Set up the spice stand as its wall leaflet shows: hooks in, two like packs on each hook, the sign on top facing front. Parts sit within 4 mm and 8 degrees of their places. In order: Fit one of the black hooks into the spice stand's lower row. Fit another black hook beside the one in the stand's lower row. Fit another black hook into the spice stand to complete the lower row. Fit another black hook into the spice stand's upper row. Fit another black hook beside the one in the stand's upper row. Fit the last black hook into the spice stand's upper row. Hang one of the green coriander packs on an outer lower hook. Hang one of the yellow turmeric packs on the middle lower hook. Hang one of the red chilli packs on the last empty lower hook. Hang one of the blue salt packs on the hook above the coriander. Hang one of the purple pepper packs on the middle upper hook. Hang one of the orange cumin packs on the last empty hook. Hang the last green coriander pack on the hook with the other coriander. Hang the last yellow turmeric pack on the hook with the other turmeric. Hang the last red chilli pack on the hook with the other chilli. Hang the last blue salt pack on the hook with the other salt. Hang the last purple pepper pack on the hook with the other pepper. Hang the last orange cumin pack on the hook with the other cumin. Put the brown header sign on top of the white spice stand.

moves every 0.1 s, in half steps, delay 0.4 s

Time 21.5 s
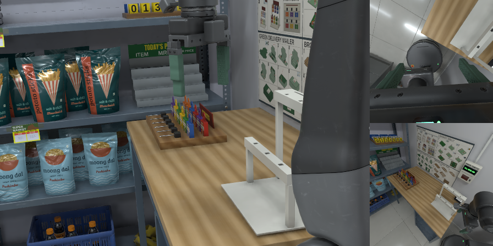C515 R509540456500600500570500572110e546473372

hold
R500494500
R500482500e500482500
R499466498e500464500
R501452497e502456499
R501448497e502458499
R500452500e500458500
R500458500e500458500
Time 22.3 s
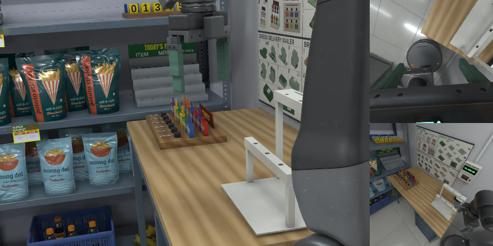C515 R509537456500600500570500572110e546472372

R500462500e500458500
R499470498e500458500
hold
hold
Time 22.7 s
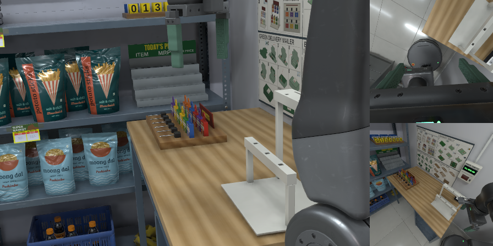C515 R509526456500600500570500572110e546463371

hold
hold
hold
hold
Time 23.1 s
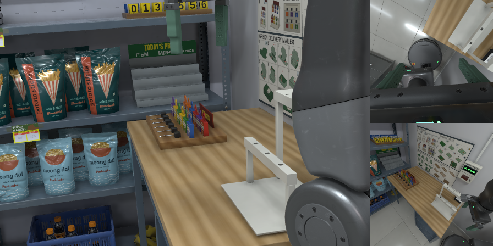C515 R509522456500600500570500572110e546455372

B501502497
B501506493
B502510488
B504513482
B505517477
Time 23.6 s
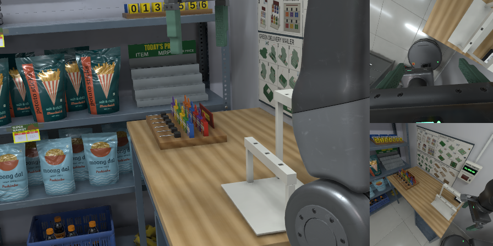C515 R509522456500600500570500572110e546455372

B506521472
B507525467
B508529463
B509532458
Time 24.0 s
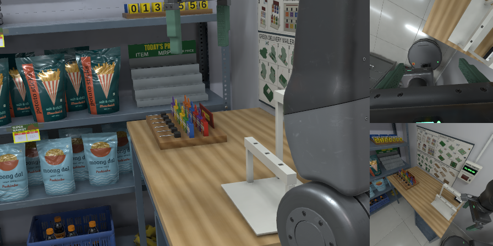C515 R509521456500600500573500568110e543455370

B511535453
B512539449
B513542445
B514544441
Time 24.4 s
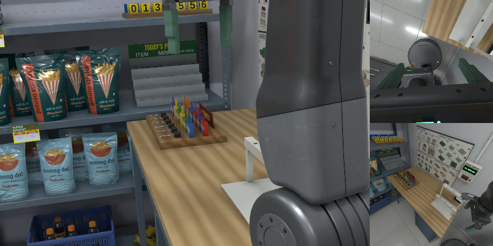C515 R509522454500600500580500560110e534455366

B515547437
R500500500 B516550434
B517552431
B517554428
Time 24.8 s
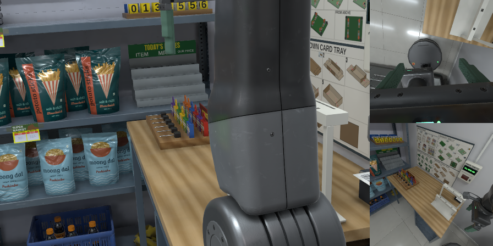C515 R509521453500600500588500547110e520455362

B518556425
B519558423
B520560420
B521561418
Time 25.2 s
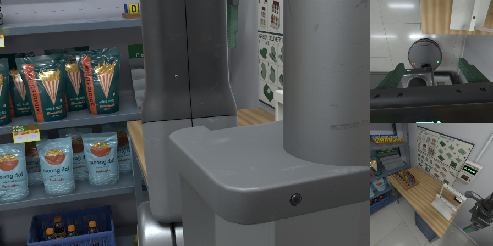C515 R508521451500600500596500528110e501455360

B521562417
B521563417
B521563416
B522564414
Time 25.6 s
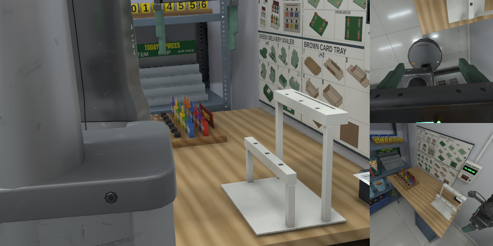C515 R507521449500600500600500504110e479455362

B522564414
B522564414
B521564415
B521563416
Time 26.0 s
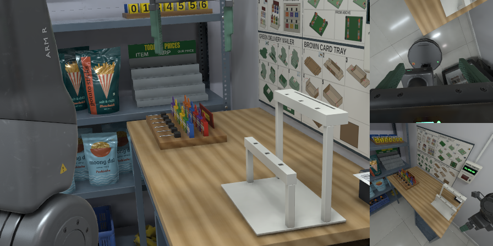C515 R505521447500600500598500478110e456455370

B521562417
B521561418
B520560419
B520559421
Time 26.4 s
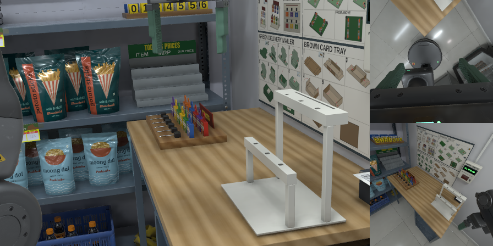C515 R503521446500600500589500454110e435455384

B519557424
B518555427
B517553429
B516551432
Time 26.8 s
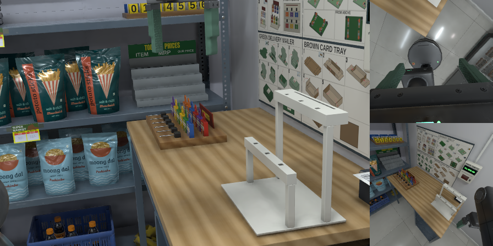C515 R501521445500600500574500433110e420455402

B515549436
B514546440
B514543443
B513540447
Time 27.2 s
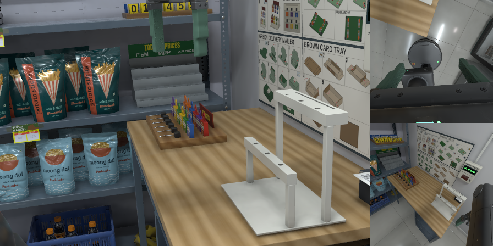C515 R499521445500600500558500418110e410455422

B511537451
B510533455
B509530460
B508526465
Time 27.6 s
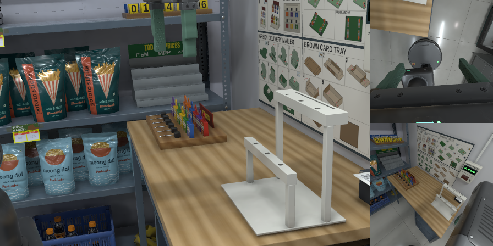C515 R497521446500600500542500409110e405455439

B506523470
B505519475
B504515480
B503512485
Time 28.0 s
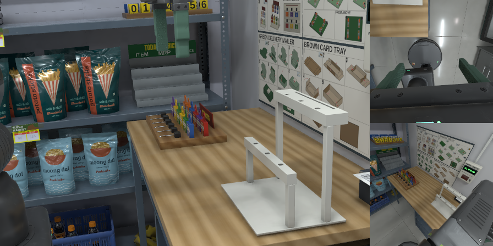C515 R496522446500600500530500404110e404455452

B502508490
B501504495
hold
hold
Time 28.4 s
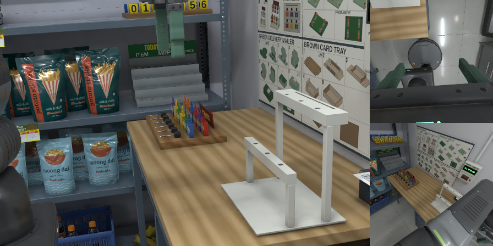C515 R495522446500600500523500403110e404455460

hold
hold
B500501500
B502507500
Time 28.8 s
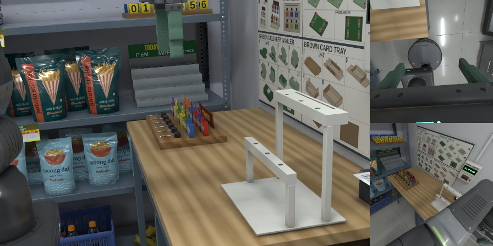C515 R495522446500600500521500402110e404455462

B504517500
B507528499
B509537499
B512545499
B513553499
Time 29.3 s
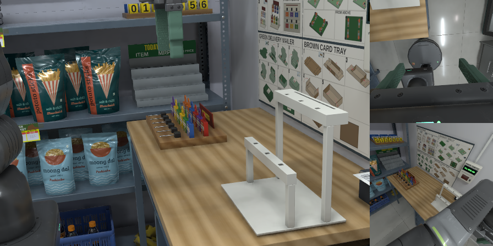C515 R495522447500600500521500402110e404455463

B515558499
B516562499
B516564499
B516565499
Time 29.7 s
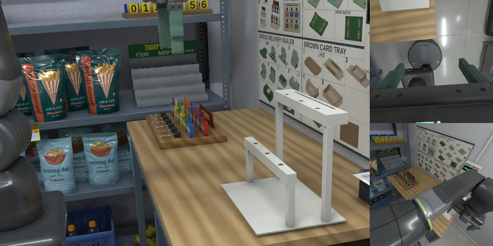C515 R495521463500600500521500402110e405455479

B516563499
B515559499
B513554500
B512548500
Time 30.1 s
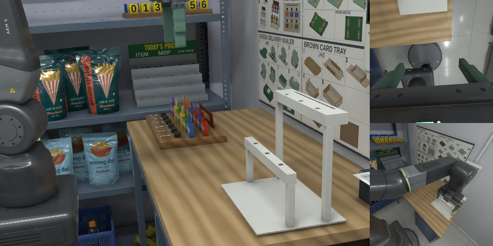C515 R497522490500600500521500402110e406455506

B510541499
B508531499
B505521500
B503511500
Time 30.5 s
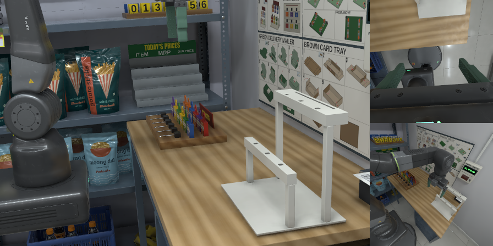C515 R498522518500600500520500402110e407455533

hold
hold
hold
hold
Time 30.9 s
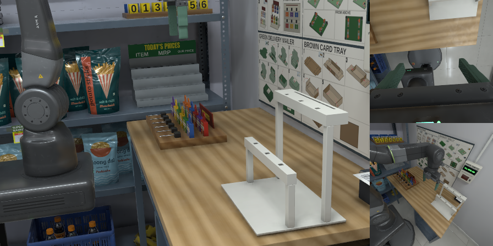C515 R498522532500600500520500402110e408455548

R498502505500500500460
R497512517500500500460
R496524535499500498460
R496540559
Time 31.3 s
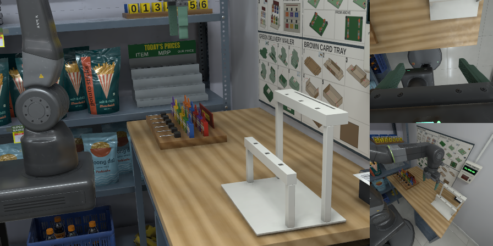C515 R498522532500600500520500402110e408455549

R494552578501500497460
R494558587503500497468
R492558587503500497500
R493558589502500495500
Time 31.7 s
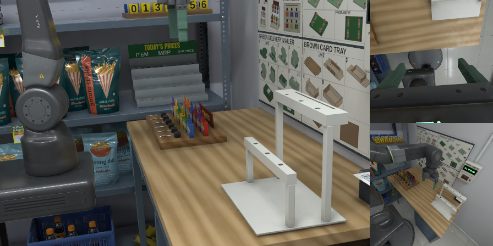C515 R498524536500600500520500402096e407455549

R493558589
R493558589502500495500
R493560589
R493560589502500495500
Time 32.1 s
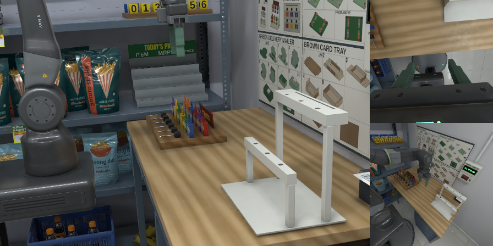C515 R497537554502600500520500402056e406455549

R495560588502500495500
R494558587504500494500
R494560587
R494562587502500495500
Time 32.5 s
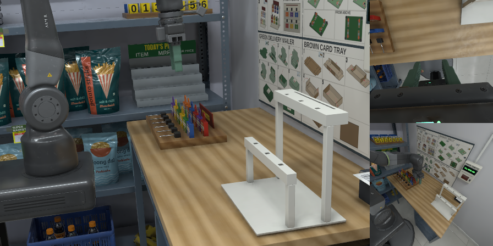C515 R495550574506600500520499402042e410455552

R495564586502500495500
R495564584504500494500
R494566582
R493568580503500497500
